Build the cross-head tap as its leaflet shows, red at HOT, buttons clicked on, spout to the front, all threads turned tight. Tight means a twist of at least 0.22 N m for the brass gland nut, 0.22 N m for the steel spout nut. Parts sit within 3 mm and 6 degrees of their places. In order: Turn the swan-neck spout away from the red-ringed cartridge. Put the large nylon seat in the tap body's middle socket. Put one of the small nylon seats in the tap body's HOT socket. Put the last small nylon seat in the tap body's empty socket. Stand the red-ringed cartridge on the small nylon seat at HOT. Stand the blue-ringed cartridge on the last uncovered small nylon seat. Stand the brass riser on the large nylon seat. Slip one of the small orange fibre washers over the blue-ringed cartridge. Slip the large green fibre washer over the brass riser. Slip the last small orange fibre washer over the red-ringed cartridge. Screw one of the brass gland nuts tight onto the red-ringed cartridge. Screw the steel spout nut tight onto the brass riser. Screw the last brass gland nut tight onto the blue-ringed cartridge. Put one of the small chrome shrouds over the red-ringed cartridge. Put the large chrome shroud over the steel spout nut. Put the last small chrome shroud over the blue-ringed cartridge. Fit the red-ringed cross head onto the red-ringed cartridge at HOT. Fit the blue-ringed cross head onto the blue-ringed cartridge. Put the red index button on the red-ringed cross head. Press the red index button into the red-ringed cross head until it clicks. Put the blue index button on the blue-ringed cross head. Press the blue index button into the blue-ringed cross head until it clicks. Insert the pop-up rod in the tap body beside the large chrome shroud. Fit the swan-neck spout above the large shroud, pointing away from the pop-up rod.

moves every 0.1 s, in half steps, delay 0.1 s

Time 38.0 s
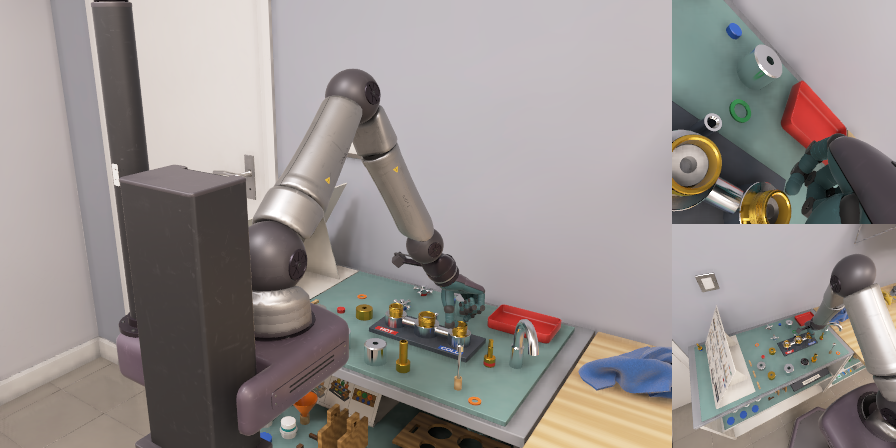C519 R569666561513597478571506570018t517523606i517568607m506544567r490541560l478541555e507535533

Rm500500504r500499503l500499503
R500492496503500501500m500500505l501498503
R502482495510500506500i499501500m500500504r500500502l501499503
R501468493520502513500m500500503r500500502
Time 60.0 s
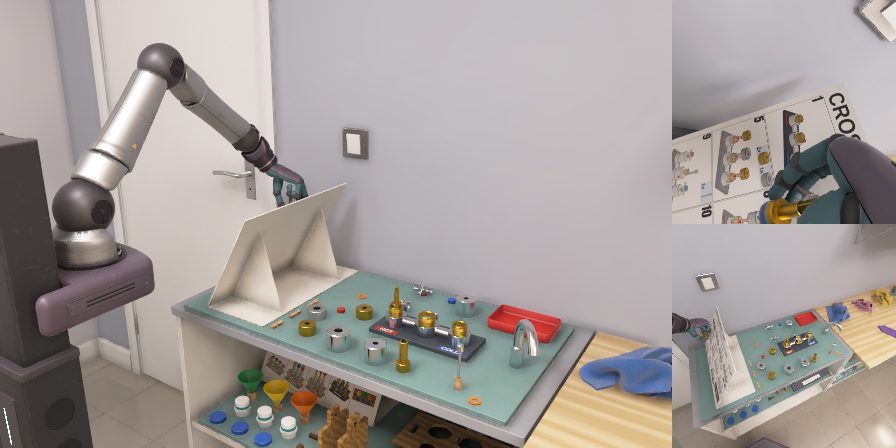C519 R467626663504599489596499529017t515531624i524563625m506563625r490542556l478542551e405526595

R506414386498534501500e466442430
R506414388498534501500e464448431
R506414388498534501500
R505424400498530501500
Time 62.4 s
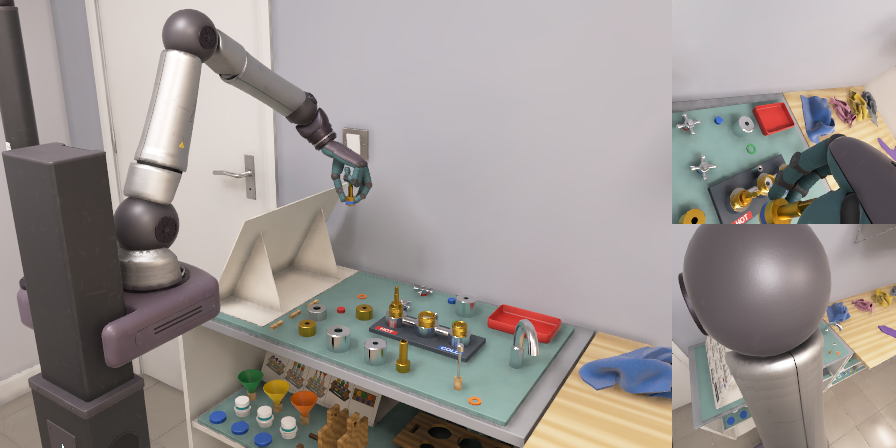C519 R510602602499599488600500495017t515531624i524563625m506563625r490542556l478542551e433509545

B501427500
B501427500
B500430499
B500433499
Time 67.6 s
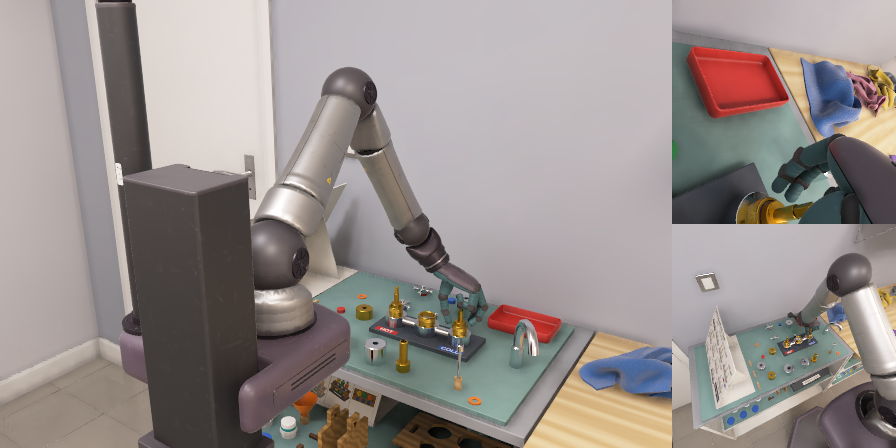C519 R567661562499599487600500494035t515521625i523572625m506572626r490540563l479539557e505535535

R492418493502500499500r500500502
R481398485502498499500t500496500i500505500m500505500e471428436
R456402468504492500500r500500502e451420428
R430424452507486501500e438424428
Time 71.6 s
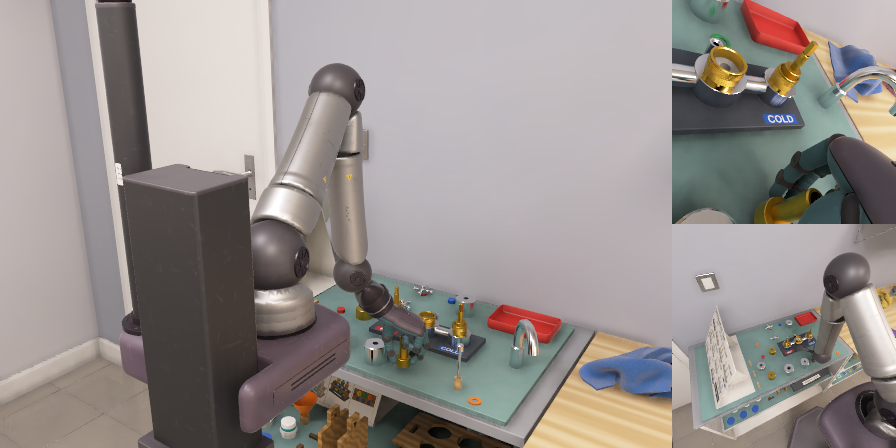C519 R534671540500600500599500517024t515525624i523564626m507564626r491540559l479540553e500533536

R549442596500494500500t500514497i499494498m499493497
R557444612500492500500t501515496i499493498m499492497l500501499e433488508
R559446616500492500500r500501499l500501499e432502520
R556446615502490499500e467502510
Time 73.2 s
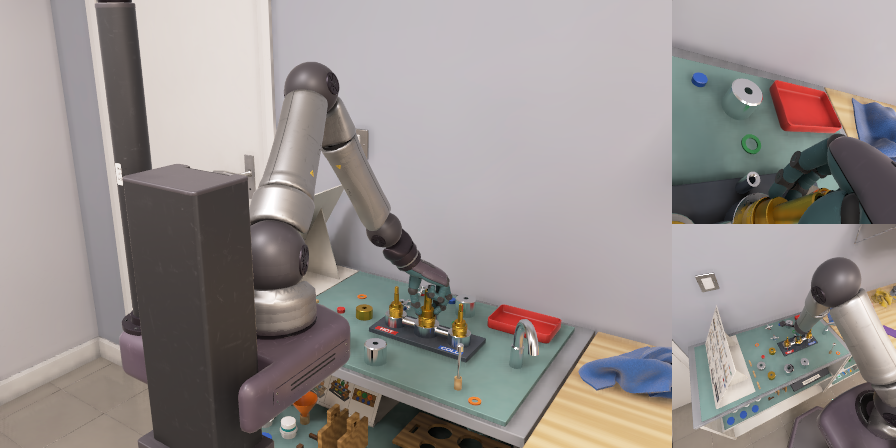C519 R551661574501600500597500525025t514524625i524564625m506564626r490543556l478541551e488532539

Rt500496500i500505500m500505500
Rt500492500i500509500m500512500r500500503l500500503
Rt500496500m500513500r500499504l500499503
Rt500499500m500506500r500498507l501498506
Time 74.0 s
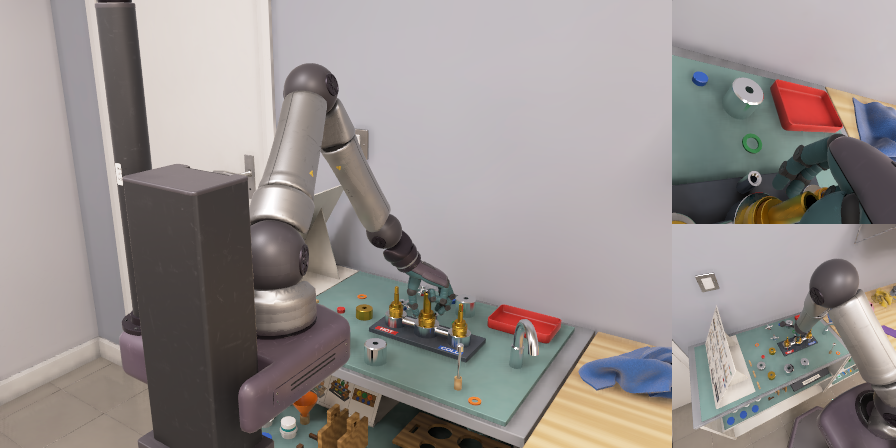C519 R551661574501600500597500525042t515519625i524575625m506576625r490542563l478540557e488533540

R501426497l500500501
R502422495r500499501l500500501
R500430496
R498450496r500499501
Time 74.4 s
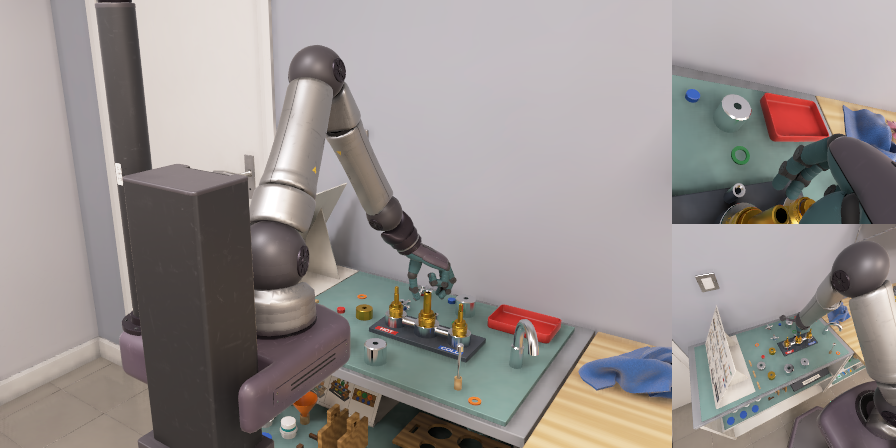C519 R551649574501600500597499525041t515519625i524575625m506575625r490541565l478540559e491525531

R499472498l501499501
hold
hold
hold
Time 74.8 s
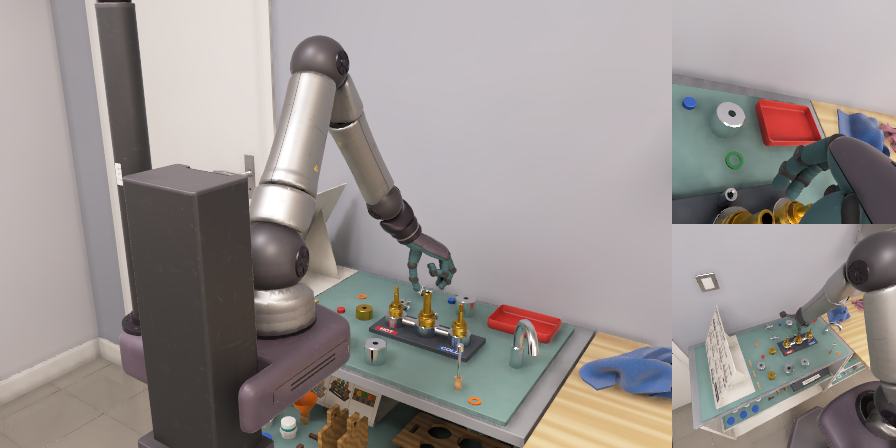C519 R551645574500600500597500525041t515519625i524575625m506575625r490540566l479539560e492521525

R501498497
hold
Rt500497500i499505501m500496498
Rt500488502i497515502m499483488
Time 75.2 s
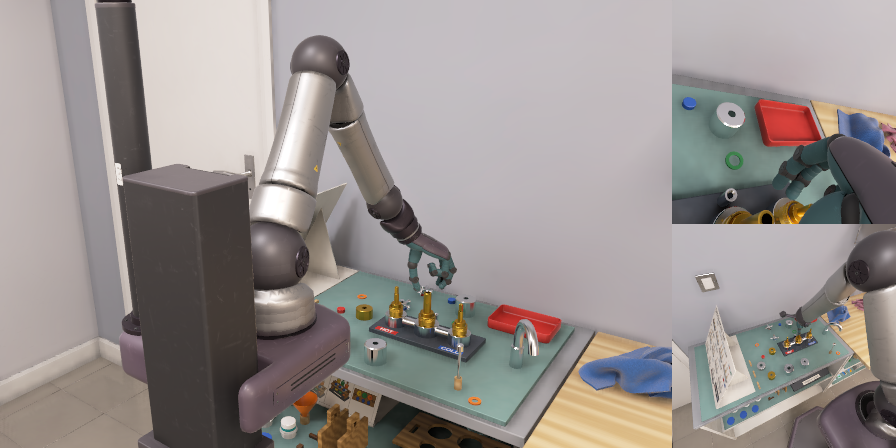C519 R551645574500600500597500525041t515519625i524575626m506575625r490540566l479539560e492521525

Rt500477500i494524500m499471468
Rt500475498i494522497m500476459
Rt500482497i494514496m501489466
Ri497506498m501498486
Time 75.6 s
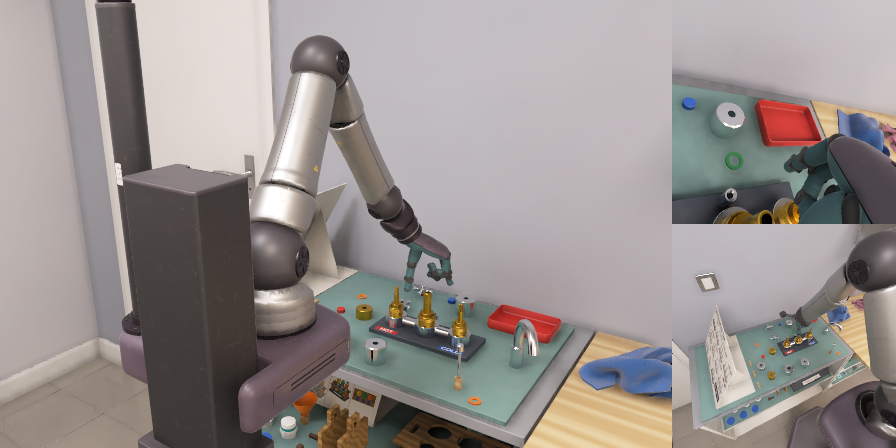C519 R551645574500600500597500525064t515493624i517601626m506544586r490540566l479539560e492521525

Rm500499494
Rm500500497
R500496496t500505501i500494501
R503486483t500511501i500489501
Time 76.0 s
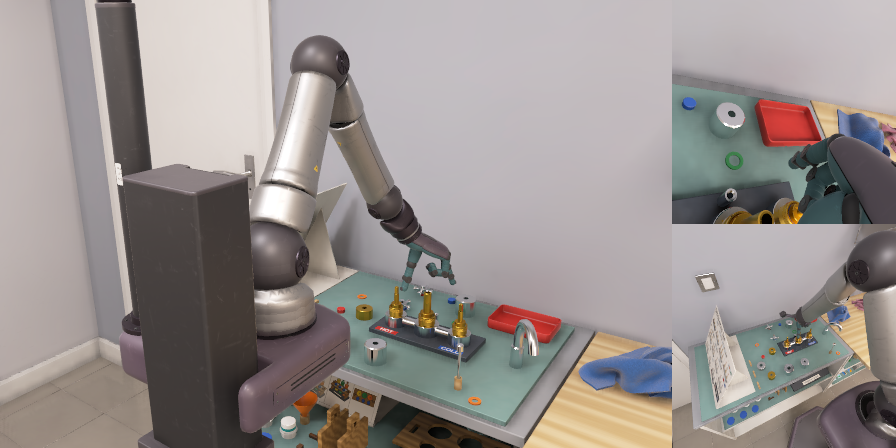C519 R551645574500600500597500525071t515488623i515605624m506543575r490540566l479539560e492521525

R507476463t500514501i500485498
R517478429t500512497i500486492e490476467
R522488400t500511491i501485483e483478475
R526498385t501512483i501489486e476486487
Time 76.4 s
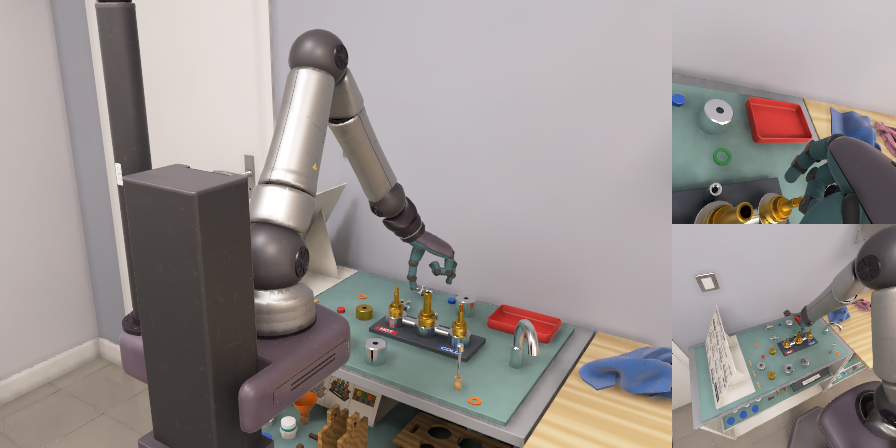C519 R553642567501600500597499525044t515505623i515584619m506544574r490540566l479539560e492518522

R524504381t501509486i501491492e495486480
R524506377t500510491i500497498e529482455
R526508371t500503497i500497500e563476425
R528508366t500504499e580476403
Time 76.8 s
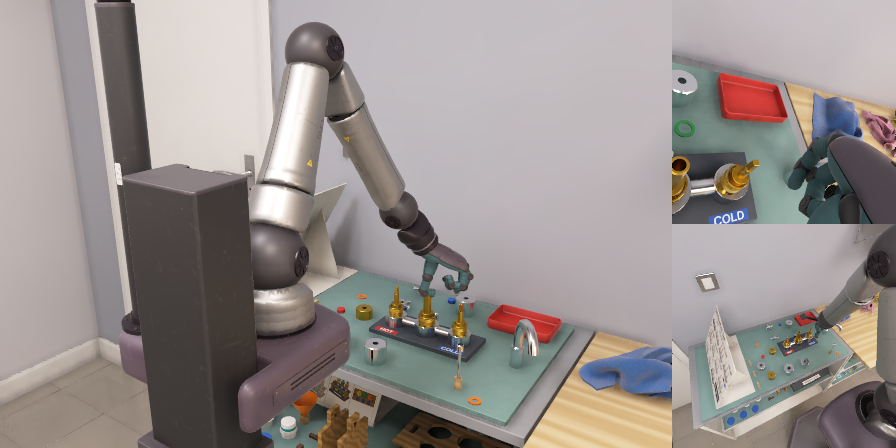C519 R557642548501600500597500525025t516519607i516574607m506544574r490540566l479539560e491515518

R530508365t500501499i500498499m500500499l500500499e580480394
R529518368t500504499i501495498m500500497r500501498l500500498e582492395
R528530371t500499500i500498500m500500499r500501500l500501500e588506402
R523556384t500502500i500497500m500500499r500500499l500501499e606528417
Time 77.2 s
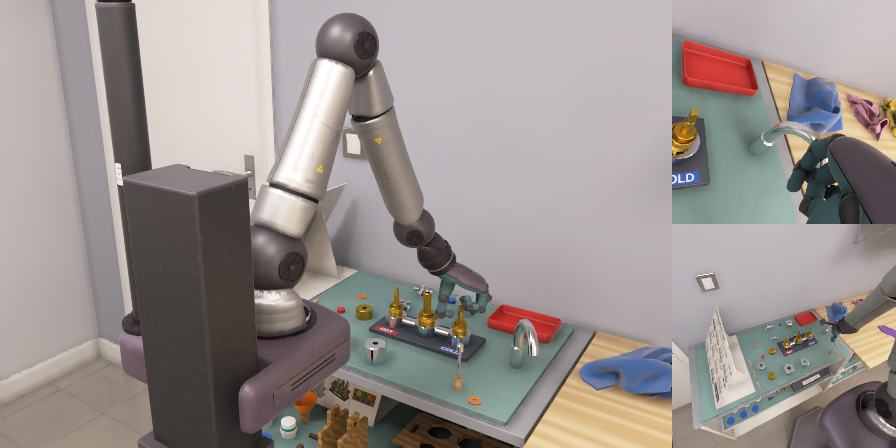C519 R562645526500600500597500525020t516522606i517570606m506544573r490540565l479539559e504512501

R520582404t500500501i499503501m500500502r500500501l500500501e621550434
R513604431e633576457
R508618456e633596480
R504610476i500501500e614596496
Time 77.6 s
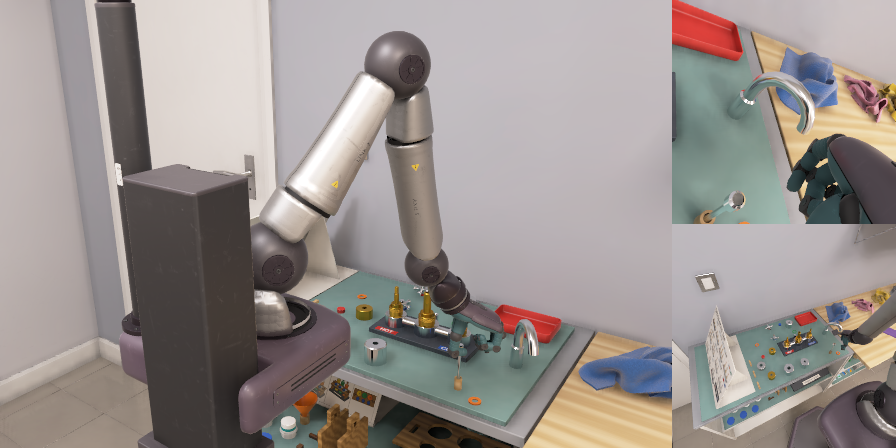C519 R565658511500600500597500525021t516522607i517572607m506544574r490540566l479539560e522519490

R501590488e587584504
R500558496
R497530499
hold
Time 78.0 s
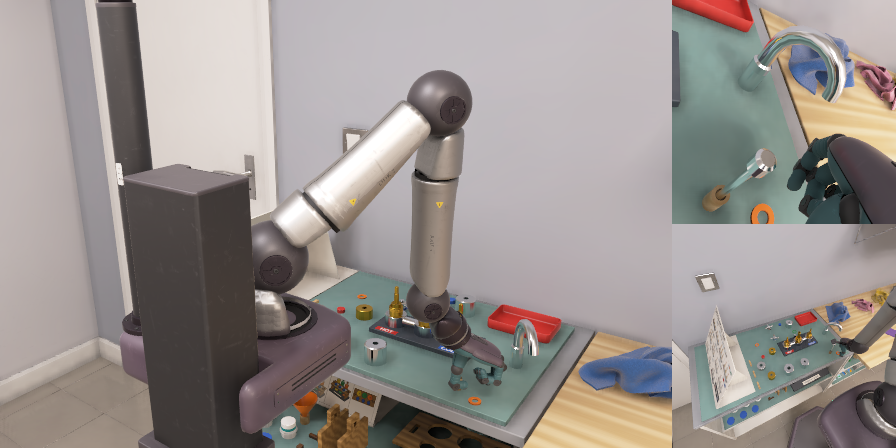C519 R566672509500600500597500525021t516522607i517573607m506544574r490540566l479539560e538533490

R497502499
hold
hold
hold
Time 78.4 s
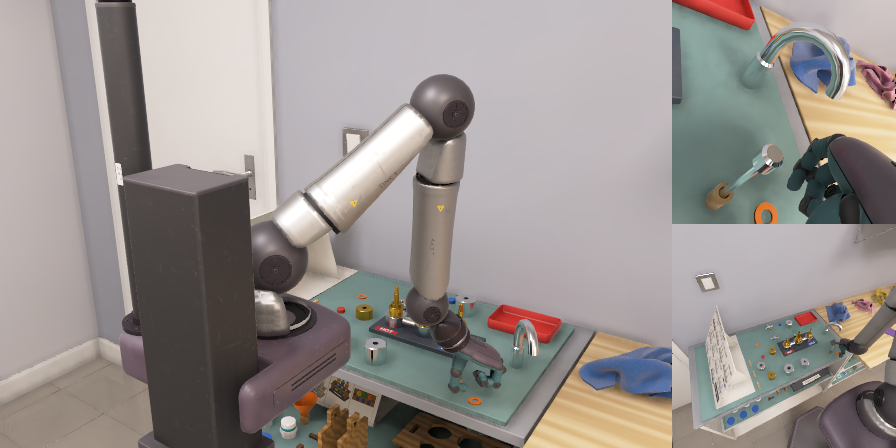C519 R565673509500600500597500525021t516522607i517573607m506544574r490540566l479539560e540534490

hold
hold
R497498499
hold
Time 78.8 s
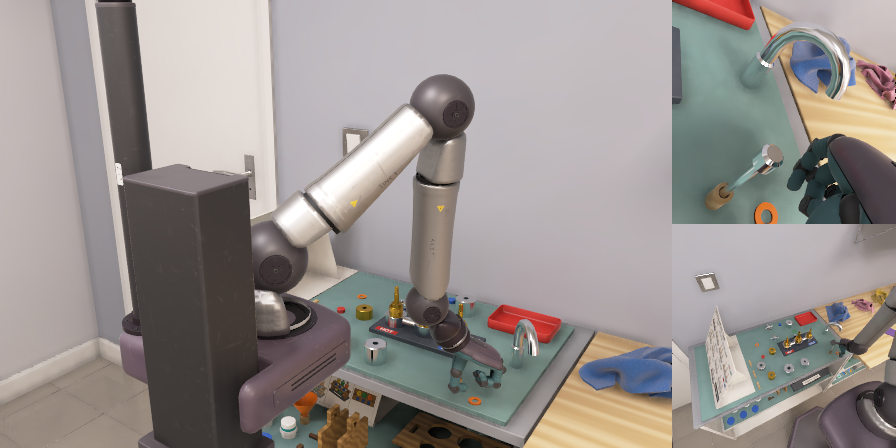C519 R565673509500600500597500525021t516522607i517573607m506544574r490540566l479539560e540534490

hold
hold
R498516501
R500532500
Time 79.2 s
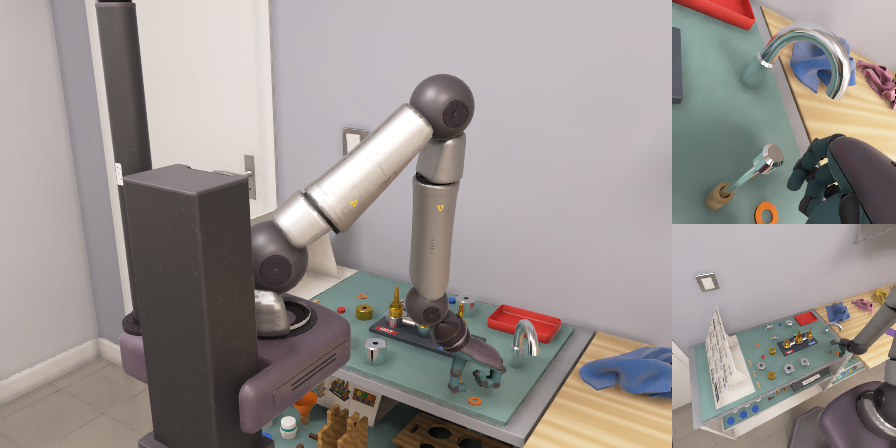C519 R565673509500600500597500525021t516522607i517573607m506544574r490540566l479539560e540534490

R500542500
R502540499t501505499i500495500
R499528498t501505500
R499516498i501495500
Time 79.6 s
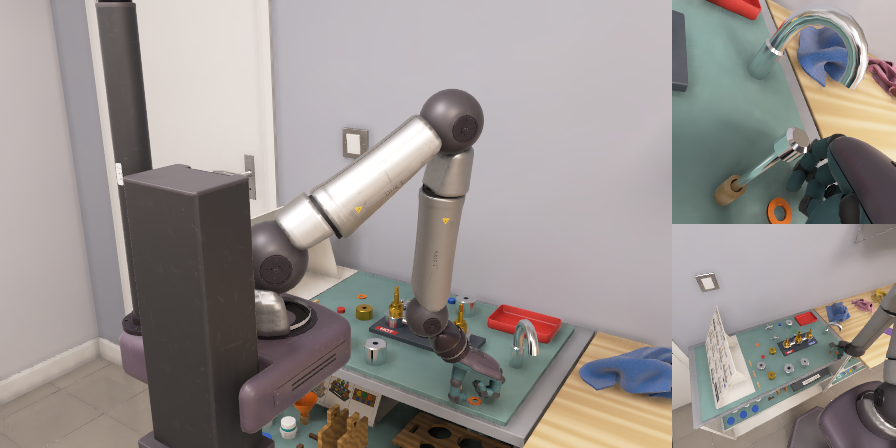C519 R566679510500600500597500525018t517524606i517570608m506544574r490540566l479539560e544540491

Ri500495500
Rt500501500
Rt500502500i500495501
R497502499t500504500i500495500
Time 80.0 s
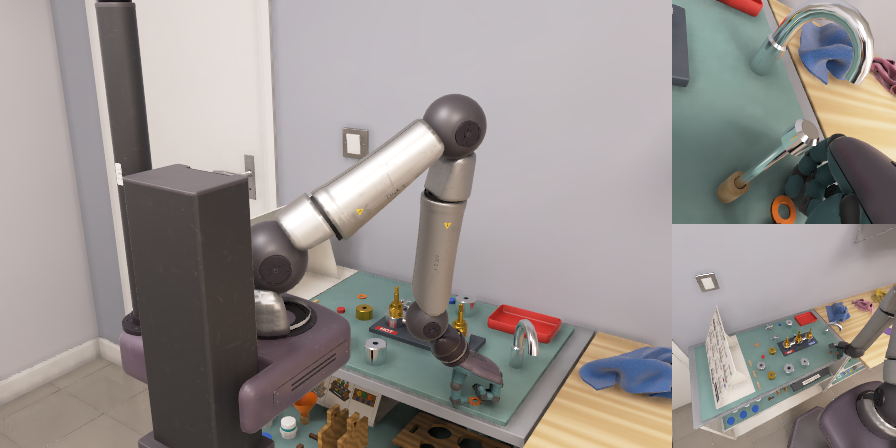C519 R566680510500600500597500525013t517526607i517565608m506544574r490540566l479539560e545542491

Rt500504500
Rt500501500i500499500
Rt500501499i500497499m500500499l500500499
Rt501503498i501495498m500500497r500500497l500500497
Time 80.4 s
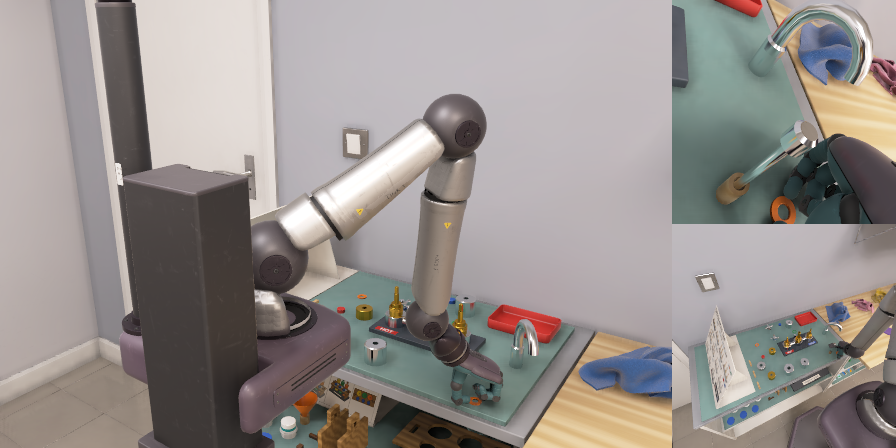C519 R566680510501600500597499525010t517529607i518564608m506544574r490540566l479539560e545542491

R496500497l501500497
R496494497m500500497r500500497
R497480499m500500497r500500497l501501498
R497458499m500500497l500500498
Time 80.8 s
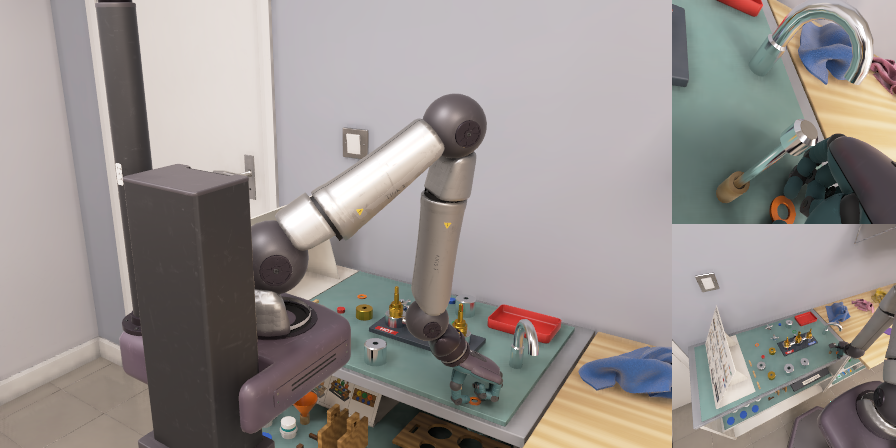C519 R566680510500600500597500525010t518529607i518564608m506544570r491540562l479539556e545542491

R498428501m500500497r499500497l500500498
R498398501t499503498m500500497l500500498
R499378507
R499370521m500501498r500501498l500501499
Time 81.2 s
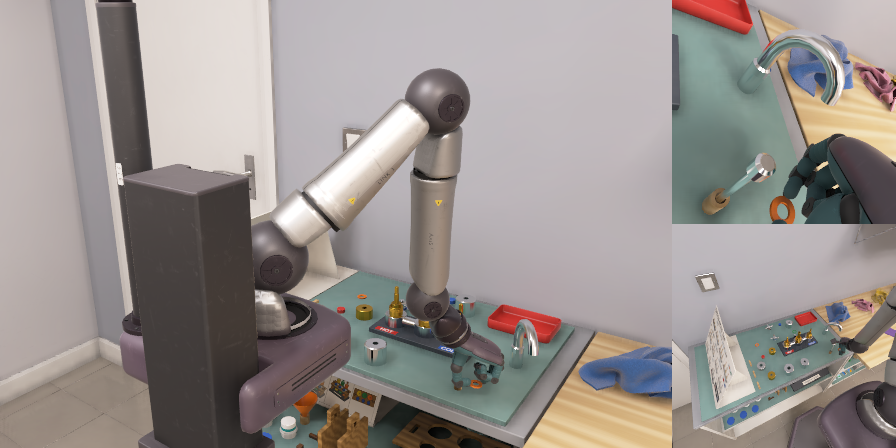C519 R566668510501600500597500525010t518529607i518564608m506544566r490540559l479540554e538532490

R500380547
R502400577
R501430606
R501462626m500500499r500502499l500501499
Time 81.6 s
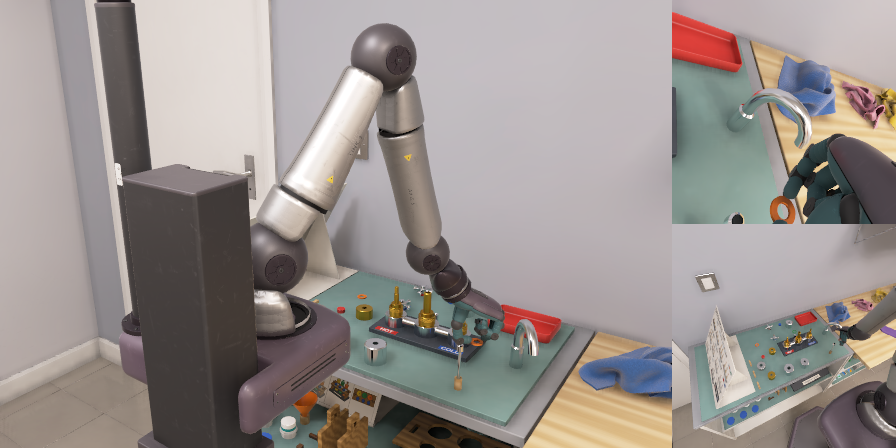C519 R566650518501600500597500525010t518529607i518564608m506545565r490541558l478540553e517516492

R502490637
R505508638
R504516636500500500500e444546632
R504518632e424558640
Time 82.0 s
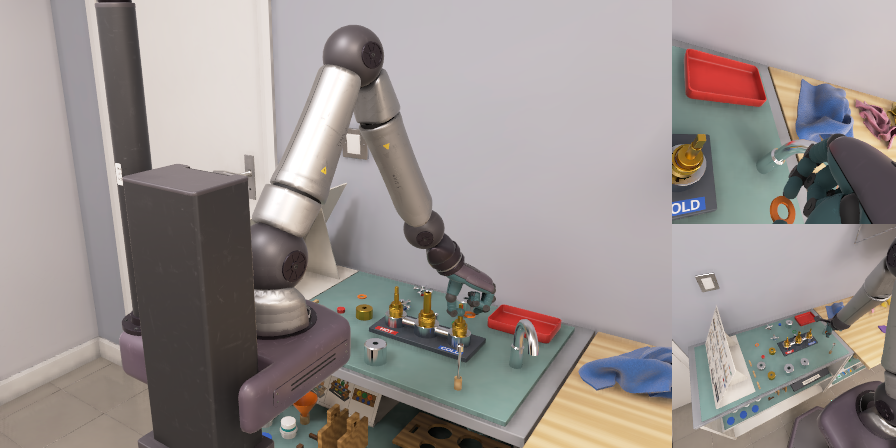C519 R567648540500600500597500525010t518529607i518564608m506545564r490543557l478541552e506516510

R502514619500500500500e402570641
R501510598e391578633
R500504569e405568602
R501500538e440544558
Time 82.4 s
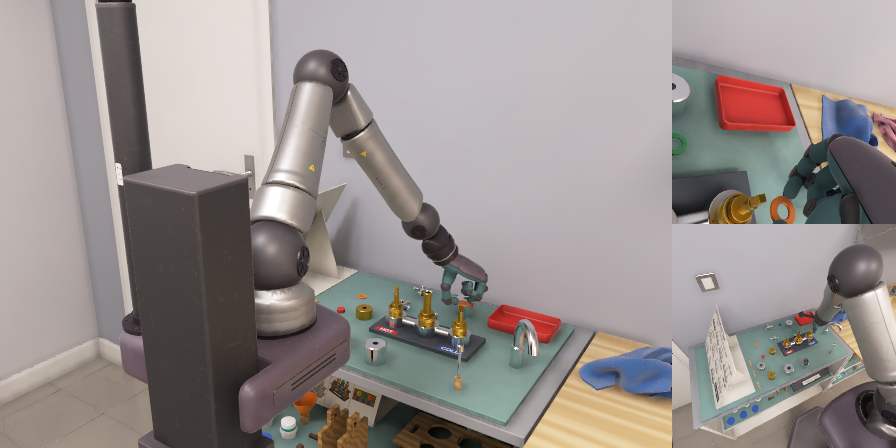C519 R567651558499600499597501525010t518529607i518564608m506545564r490543557l478541552e493527532

Re474520524
hold
hold
hold
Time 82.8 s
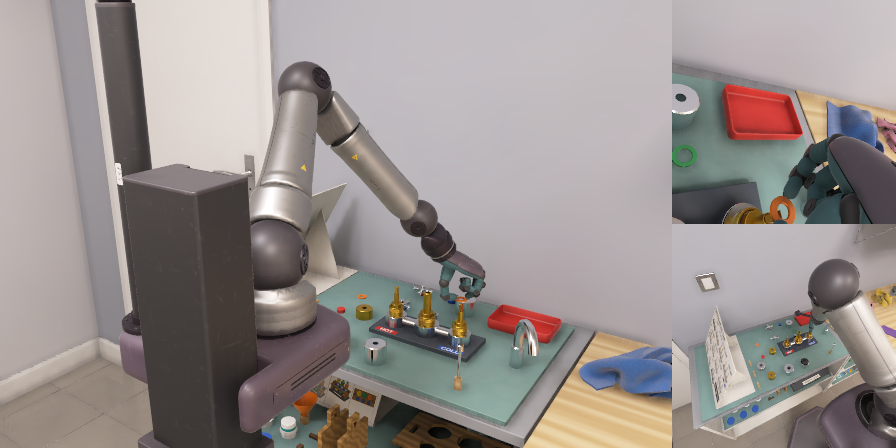C519 R567651562500600500597500525010t517529607i518564608m506545564r490543557l478541552e485532540

hold
hold
hold
R502500495
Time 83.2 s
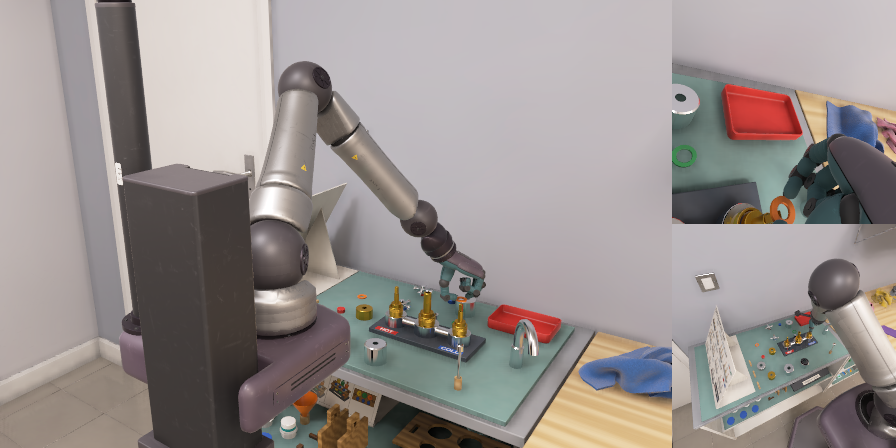C519 R567651562500600499597500525010t518529607i518564608m506545564r490543557l478541552e485532540

hold
hold
hold
R499498498
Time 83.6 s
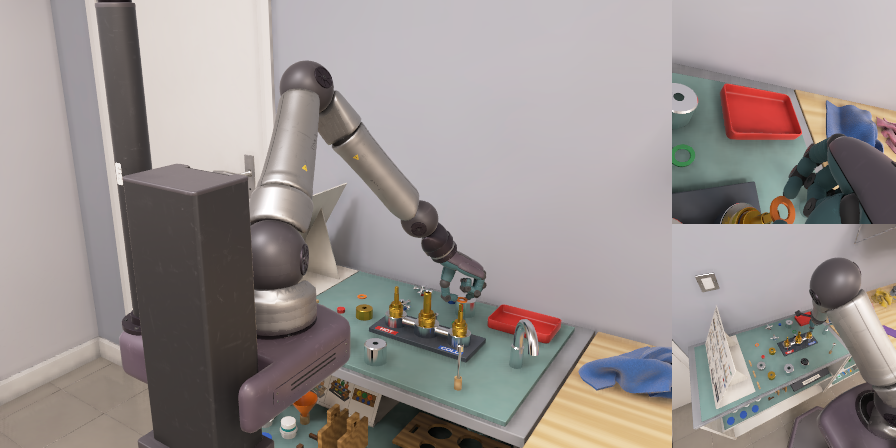C519 R568651561500600499597500525010t518529607i518564608m506545564r490543557l478541552e486532539

hold
R499500498
R499510498
R499520498
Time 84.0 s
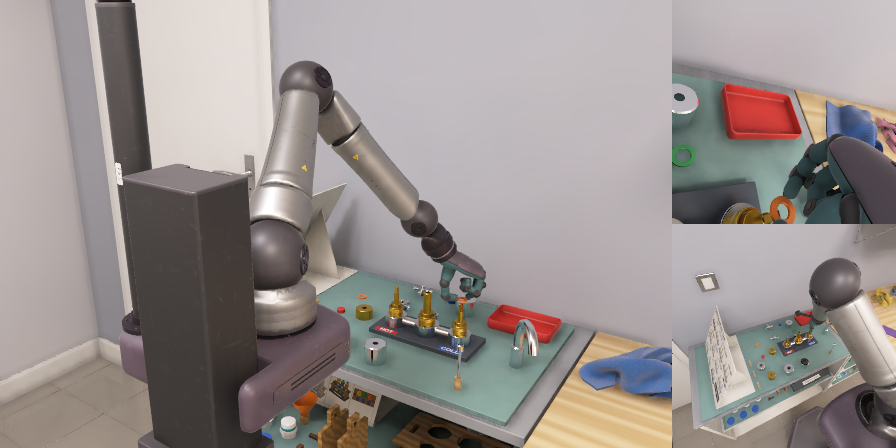C519 R568651561500600499597500525010t518529607i518564608m506545564r490543557l478541552e486532539

R500528496e566488470
R500526496t500502499i501496498
R500518496t500501500i500498500
R499510498t500499500i500501500
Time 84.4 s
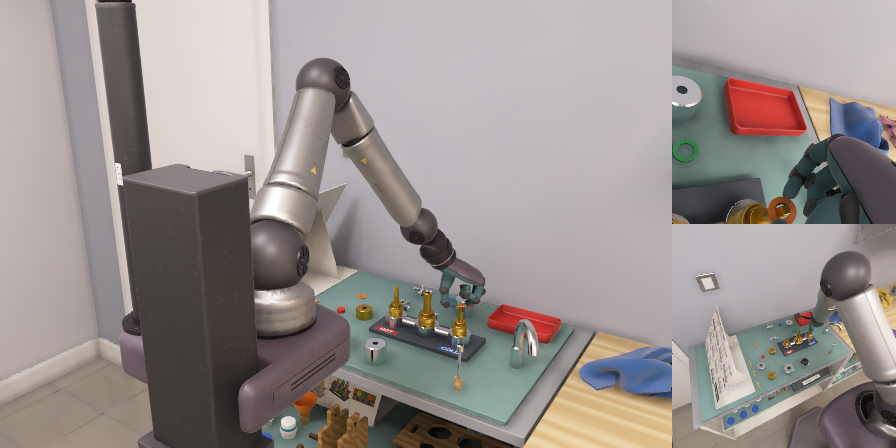C519 R568655561500600499597500525010t518529607i518564608m506545564r490543557l478541552e494531536

Rt500496501i500504500
Rt499494501i499506500
Rt499496500i499505500m500499504r500500503l500500502
Rm500500506r500498506l501498505
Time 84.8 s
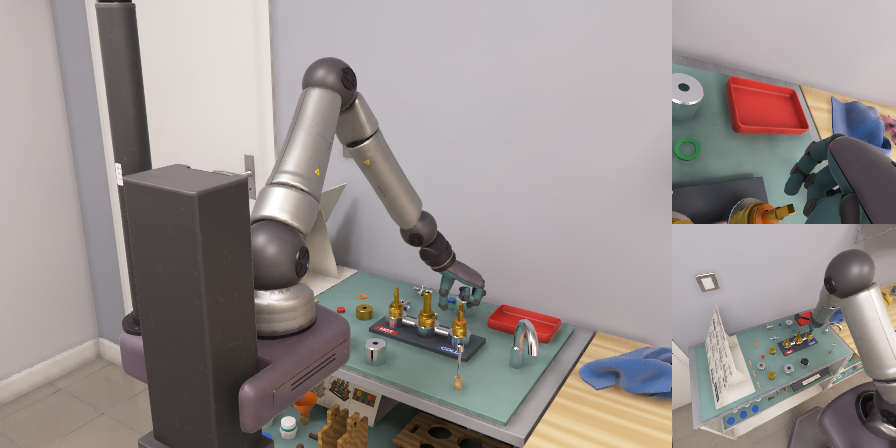C519 R567656562500600499597500525017t517524608i517569608m506545564r490543557l478541552e496530535

Rt500500499m500500506r500499504l500499504
Rm500500505r500500503l500500503
R500490496m500499504r500500502l500500502
R501472497
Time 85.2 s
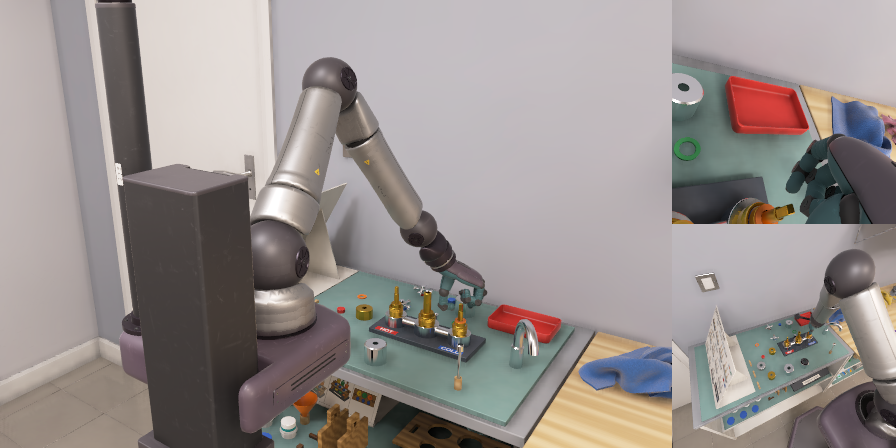C519 R567656561500600499597500525018t517524607i517570608m506544572r490542563l478540557e496530535

R503460510500504500500t499495500i499505499r500500502e379548570
R505456533502508499500r500500502l501500501e348586594
R506462553500514500500t500496500r500499501e356610593
R511484573499518498500r500499501l500499501e386634585
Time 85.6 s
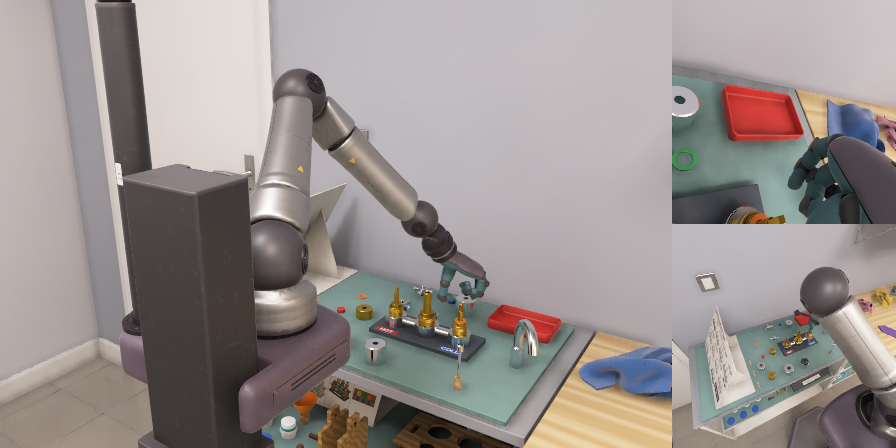C519 R568651564500600500597500522025t516519606i516574607m506543574r490541565l479540559e482536543

R515518586499524498500l500499501e415656577
R517550594499526498500e447670568
R518572596500528500500e473670553
R514586582502524499500e493650537
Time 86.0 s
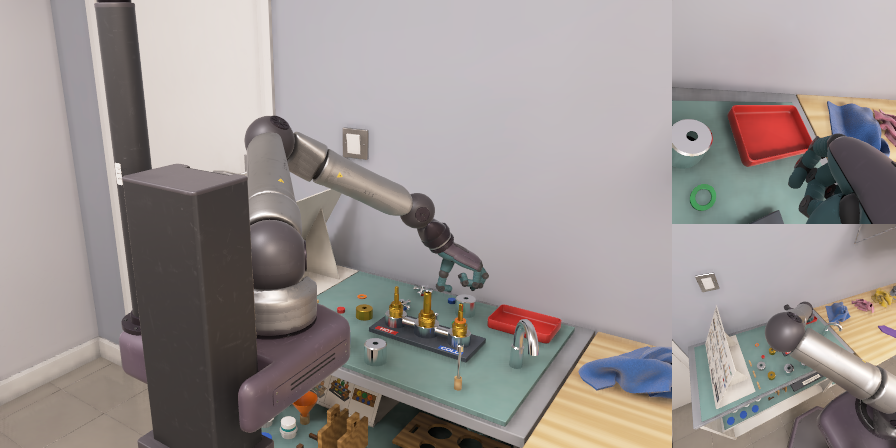C519 R570654578500600499600500510026t517518606i516575607m506543574r490540566l479539560e466559556

R510596562502518499500e507628523
R506590539502512499500e513598514
R503574521e512572507
R502548508e511544504
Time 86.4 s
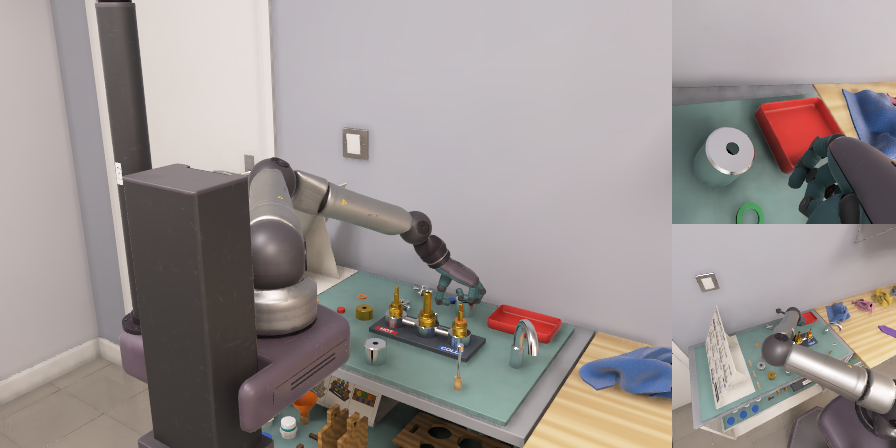C519 R572668589500600499600500500026t517518606i516575607m506543574r490540566l479539560e466582561

hold
R501508497
hold
hold
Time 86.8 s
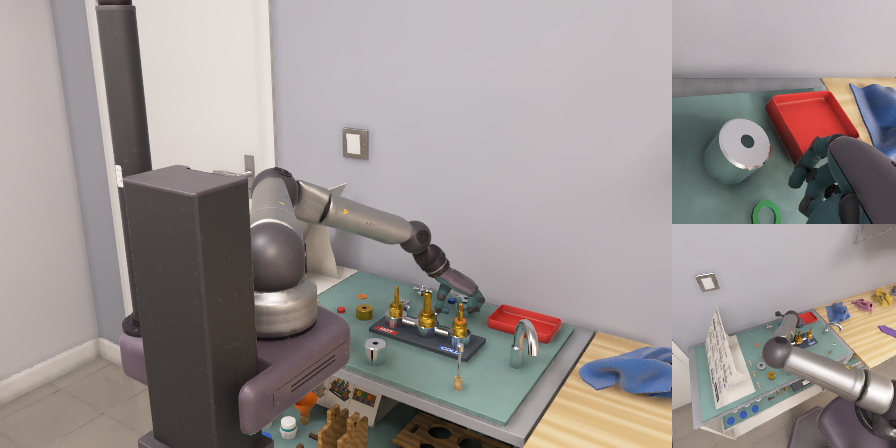C519 R572673590500600500600500499026t517518606i516575607m506543574r490540566l479539560e467587562

R501514497
R501530497
R500542496
R501540497t500505500i500495500
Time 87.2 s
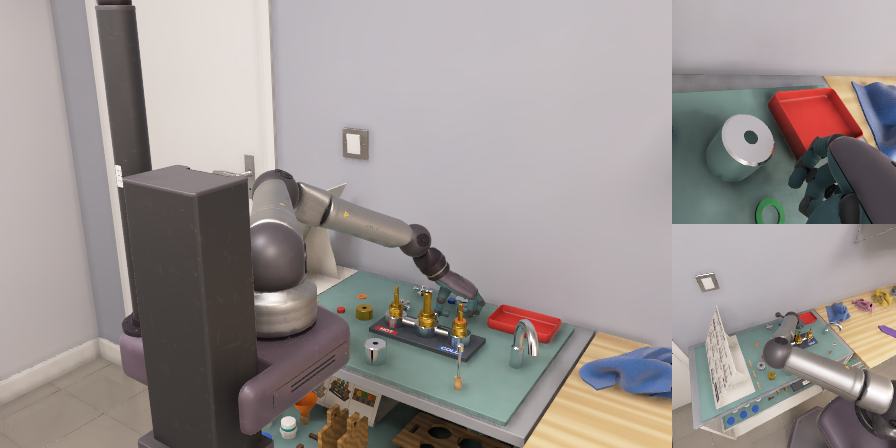C519 R572676590500600500600500499026t517518606i516575607m506543574r490540566l479539560e467588562

R500528496
R501516497i500495500
Ri500495500
Ri500495500
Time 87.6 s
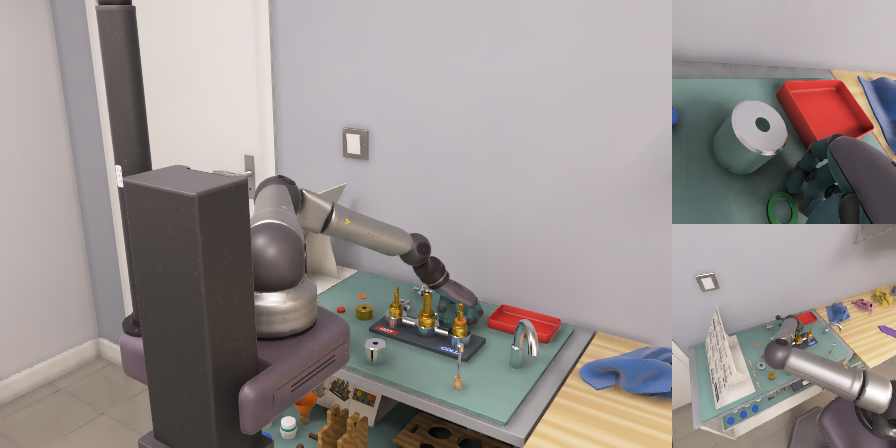C519 R572680589500600500600500499018t516523606i517570607m506543574r490540566l479539560e468591562

Rt501503500
Rt501504500i501496501
Rt501504500i501496501
Rt500500499i500499500
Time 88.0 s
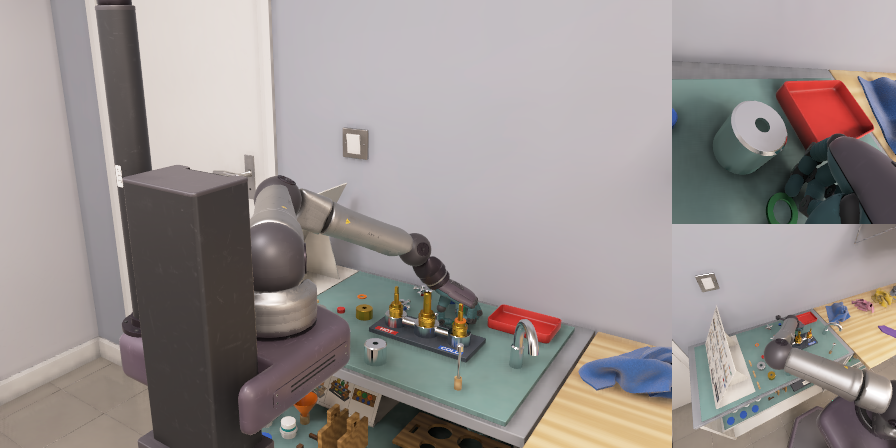C519 R573680589500600500600500499015t517525607i518566608m506543574r490540566l479539560e468591562

Rt500502498i500497498m500500499r500500499l500500499
Rt500504498m500500497r500500497l501500497
R499498498i500496499
R499494498m500500497r500500497l501501497
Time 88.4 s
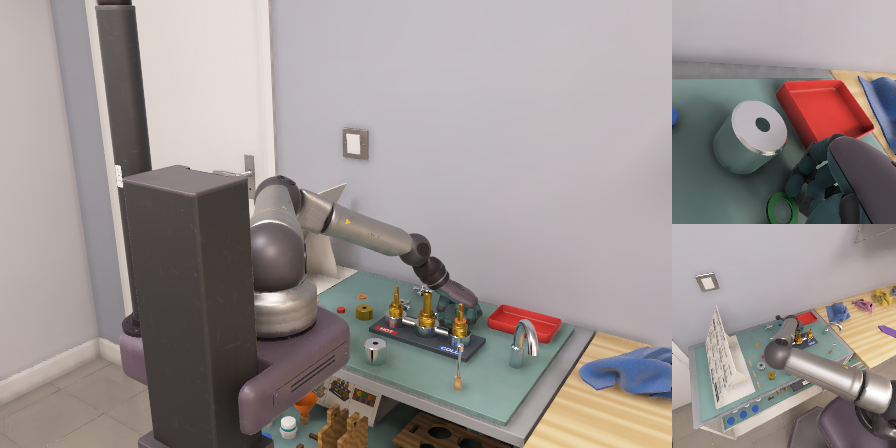C519 R572681589500600500600500499014t517526606i517566607m506543572r490540564l479539558e468591562

R501482497t500503499m500500497r500500497
R501464497m500500497r500500497l500500498
R497438495i501495498m500500497r500500497l500500498e488464499
R488412490e476444496
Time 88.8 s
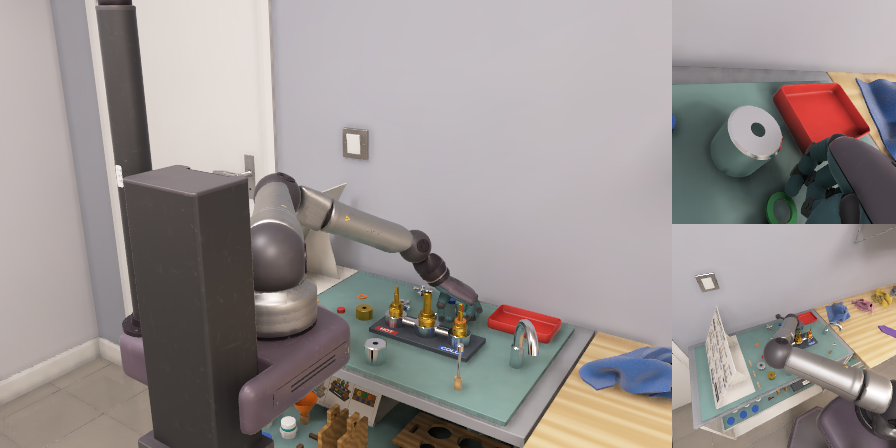C519 R572677590500600500600500499014t517526607i517566608m506543568r490540560l479540555e468590562

R477398480500498500500m500501498r499501498l500501498e463428492
R463392469500496500500e453414485
R446400457500494500500e440410478
R434412447500492500500m500500499r500502499l500501499e430410470
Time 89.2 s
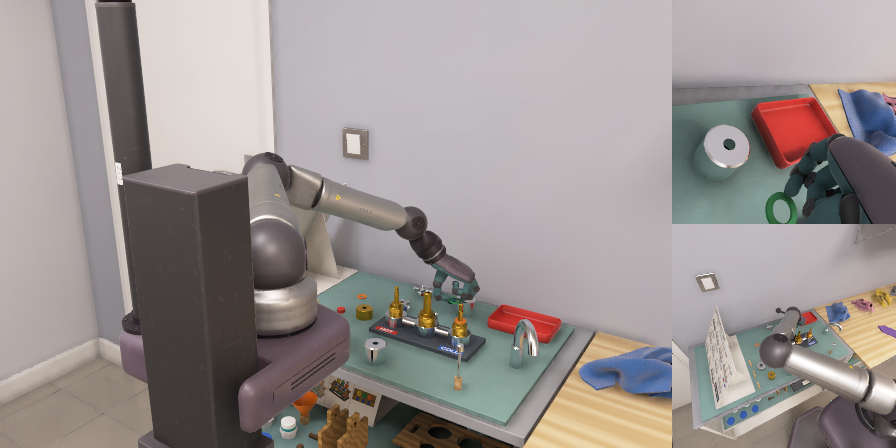C519 R568661587500600500600500500014t517526607i517566608m506544566r490541558l478541553e463579561

R425424441500490500500
R421436438498490501500
R432456447499492503500
R449486460499494503500
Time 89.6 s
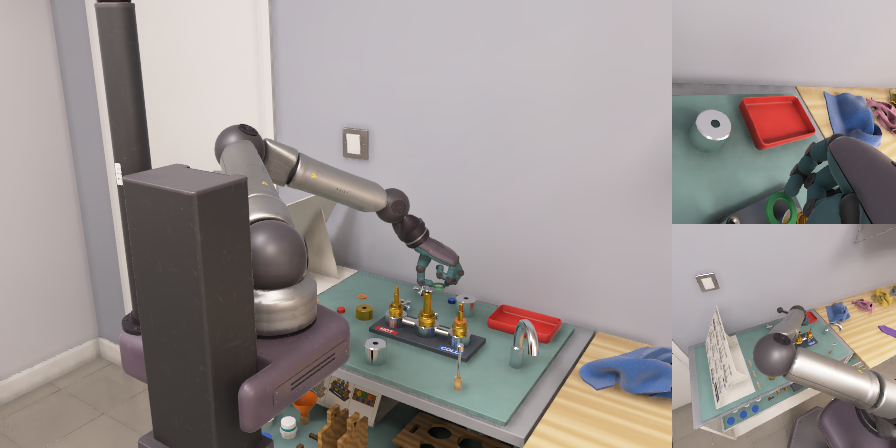C519 R556649578501600500600499506014t517526607i517566608m506544565r490543557l478541552e451563555

R472506474
hold
hold
R498500496
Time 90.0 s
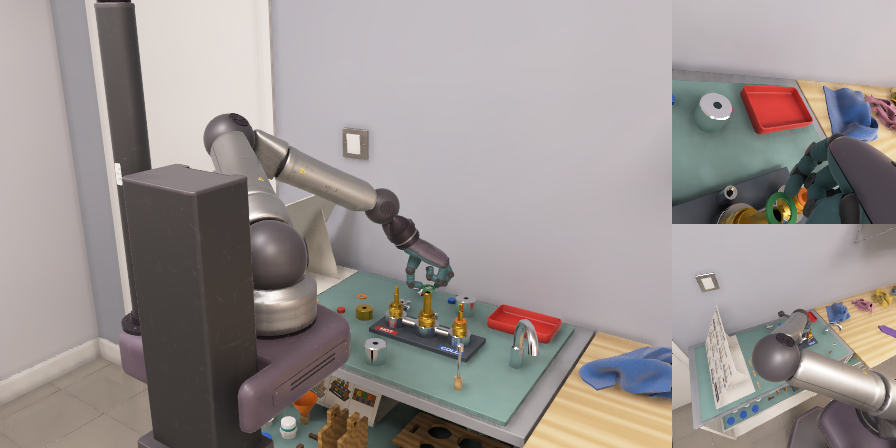C519 R551649574500600500600500508014t517526607i517566608m506544565r490543557l478541552e447557551

hold
hold
R500502496
R500506496
